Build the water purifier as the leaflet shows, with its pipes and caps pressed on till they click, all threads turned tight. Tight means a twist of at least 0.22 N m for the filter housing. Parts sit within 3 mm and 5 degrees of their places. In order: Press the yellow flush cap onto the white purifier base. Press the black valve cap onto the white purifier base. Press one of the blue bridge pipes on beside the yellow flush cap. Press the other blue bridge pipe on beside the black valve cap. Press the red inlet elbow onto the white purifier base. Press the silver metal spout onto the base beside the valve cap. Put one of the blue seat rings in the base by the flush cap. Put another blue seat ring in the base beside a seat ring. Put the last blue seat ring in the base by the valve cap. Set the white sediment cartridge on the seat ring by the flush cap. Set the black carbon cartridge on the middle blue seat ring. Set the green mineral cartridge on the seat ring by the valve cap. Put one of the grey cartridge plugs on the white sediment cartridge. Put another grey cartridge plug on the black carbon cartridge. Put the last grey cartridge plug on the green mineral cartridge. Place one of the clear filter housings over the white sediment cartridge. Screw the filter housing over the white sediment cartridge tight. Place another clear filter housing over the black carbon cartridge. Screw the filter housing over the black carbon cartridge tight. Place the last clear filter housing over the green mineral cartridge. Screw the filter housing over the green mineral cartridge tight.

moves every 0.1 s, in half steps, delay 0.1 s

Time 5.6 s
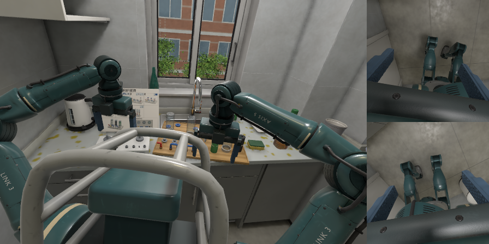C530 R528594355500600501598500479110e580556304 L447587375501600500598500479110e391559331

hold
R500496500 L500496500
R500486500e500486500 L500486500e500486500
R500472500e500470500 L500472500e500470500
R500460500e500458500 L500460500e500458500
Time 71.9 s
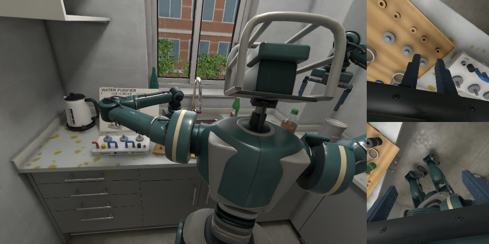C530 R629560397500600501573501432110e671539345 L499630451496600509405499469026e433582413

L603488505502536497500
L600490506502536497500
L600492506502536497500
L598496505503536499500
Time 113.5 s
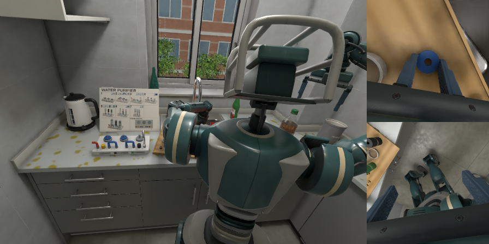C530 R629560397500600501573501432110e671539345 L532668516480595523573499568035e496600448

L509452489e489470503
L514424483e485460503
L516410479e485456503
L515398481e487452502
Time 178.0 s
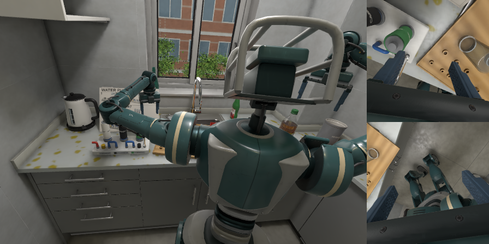C530 R629560397500600501573501432110e671539345 L460622478500600500590500544076e433586413

L571502529500464500500
L570504531501464498500
L570508531501466498500
L568514530500466500500
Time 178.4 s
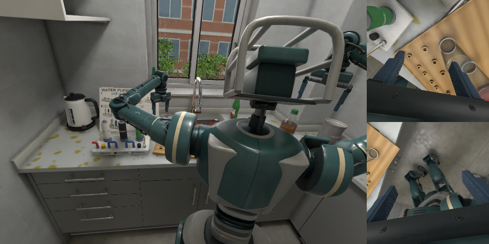C530 R629560397500600501573501432110e671539345 L475622485501600500575499566076e440586423

L567520529500466500500
L553528521501474498500e527504529
L536532514503482499500e516502516
L517522507
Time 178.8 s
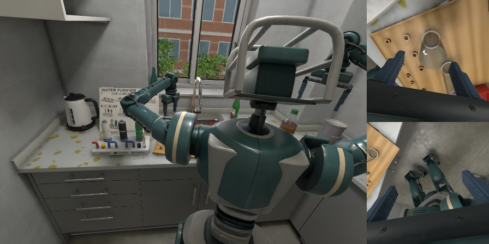C530 R629560397500600501573501432110e671539345 L488628490501600500558499581076e447587430

L505508503500498500500
hold
hold
hold
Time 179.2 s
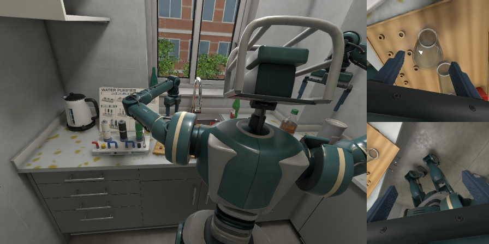C530 R629560397500600501573501432110e671539345 L489629491501600500557500582076e447587430

hold
L498500499
L498498499
hold
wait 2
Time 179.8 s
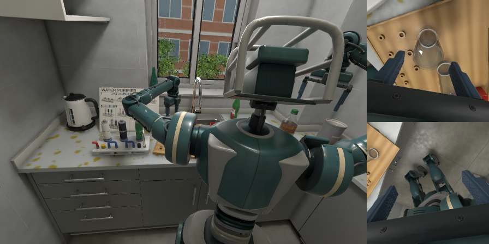C530 R629560397500600501573501432110e671539345 L489629490501600500557499582076e447587430

L500518500
L501534498
L501542498
L500540500
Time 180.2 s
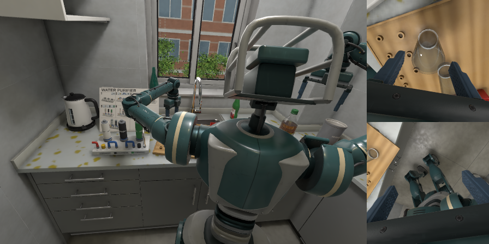C530 R629560397500600501573501432110e671539345 L489635490500600500557500582076e447589430

L500532500
L500522500
L500510500
hold
